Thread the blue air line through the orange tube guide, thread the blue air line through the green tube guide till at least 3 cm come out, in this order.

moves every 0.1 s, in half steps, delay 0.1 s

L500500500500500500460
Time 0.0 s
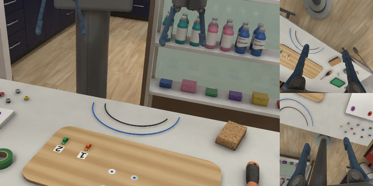C528 R446585501500600500402500478124e364538499 L544587503500600500597500522124e600535563

L488506492502498500460
L471514482502494502460
L447530462507490503500
L422544443509484502460
L405556431511480504460
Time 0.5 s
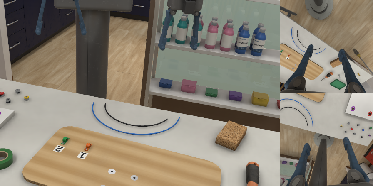C528 R446585501500600500403500478124e364538499 L539590499499600502597500526081e598535558

L396562427511476504460
L396564427511474506460
L396566427511474506479e411540409
L396570427512472508500
L398572428512472510500
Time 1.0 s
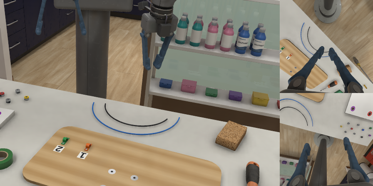C528 R446585501500600500403500478124e365538499 L518602484495599512591499542018e582540537

L400578428512468510500
L403582429513466512500
L405586433513464513500
L410592436514462515500
L424588445513462513500
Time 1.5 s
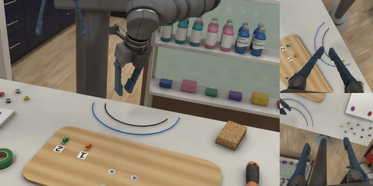C528 R446585501500600500402500478124e364538499 L497619470485597521579499562018e561550523

L439578456511466514500
L458560468508472510500
L475546479504478509500
L487530487501486506500
L494516493
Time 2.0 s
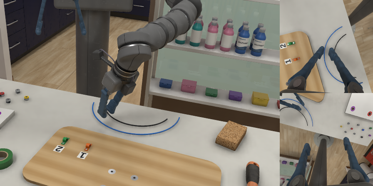C528 R446585501500600500403500478124e364538499 L486633463472593524564499577018e545560519

hold
hold
hold
L500512500500498500500
L502524498500496500500
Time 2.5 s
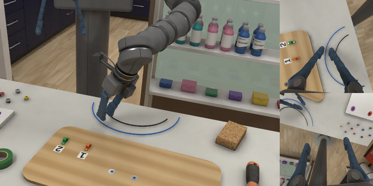C528 R446585501500600500403500478124e364538499 L486634462471593523563500578018e545561519

L503534497
L505534497500496500500
L504530499
L502524500
L500518500
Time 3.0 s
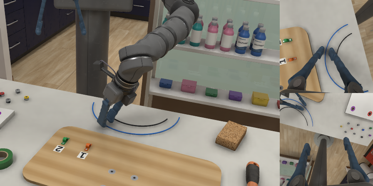C528 R446585501500600500402500478124e364538499 L487640462470593523561500579018e544565520

L500512500
L500508500
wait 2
L500508500500500500491
L500508500500500500491
L500508500500500500491
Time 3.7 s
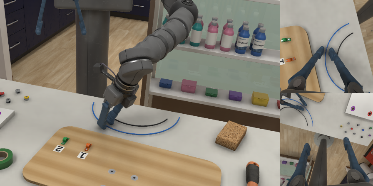C528 R446585501500600500403500478124e364538499 L487642462470593523561500580018e543566520

hold
L498506500500500500492
hold
hold
hold
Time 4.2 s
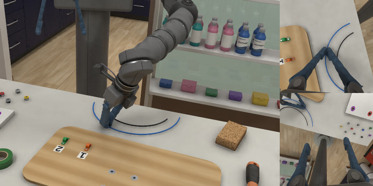C528 R446585501500600500402500478124e364538499 L487642462470593523560500580000e543566520

hold
L498500500
L498490500500500502500
L498476500503500503500
L500458500503500505500
L500448500506500507500
L500458500506500507500
hold
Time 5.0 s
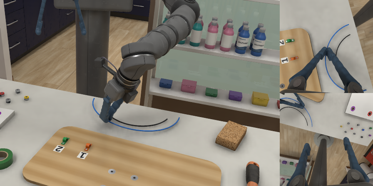C528 R446585501500600500402500478124e364538499 L486636462468591524560500580000e544564520

hold
hold
hold
L507500494500492500500
L512498489498484500500
L523492483498472500500
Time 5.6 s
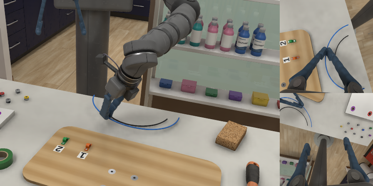C528 R446585501500600500403500478124e364538499 L487634462466591526560500580000e545563519

L528486478498462500500
L531482473498456500500
L532480470498452500500
L534484470498452500500
L534490470498452502500
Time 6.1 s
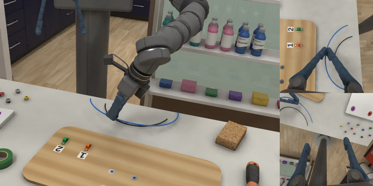C528 R446585501500600500403500478124e364538499 L492631457461591515538501593000e553561522

L534496470498452502500
L534498470498452500500
L537498471498452500500
L537500471498452500500
L537500471498452500500
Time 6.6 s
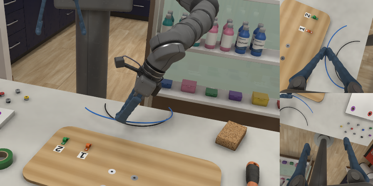C528 R446585501500600500403500478124e364538499 L499630451458591500504502600000e562560526

L536502470498452500500
L534502470498454500500
L536506470498452498500
L537514471498452498500
L537526471498452498500
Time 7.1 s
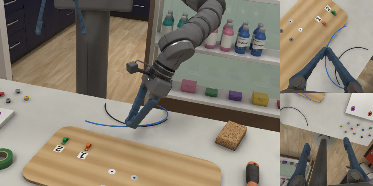C528 R446585501500600500402500478124e364538499 L507630444461591485470503595000e568559529

L539536471498454498500
L535540472498454500500e505500503
L527534476498460500500e500458490
L524524480498466498500e491416477
L519512486498476498500e484404473
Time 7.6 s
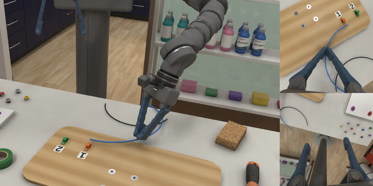C528 R446585501500600500402500478124e364538499 L514637439468591472440504580000e569558530

L520504489498482498500e483418477
Le487450487
hold
hold
L500500500502500500500
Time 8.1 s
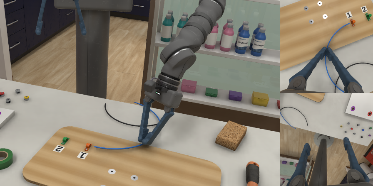C528 R446585501500600500403500478124e364538499 L517639436473590467431506572000e567544526

hold
hold
hold
L496500501
L490500502
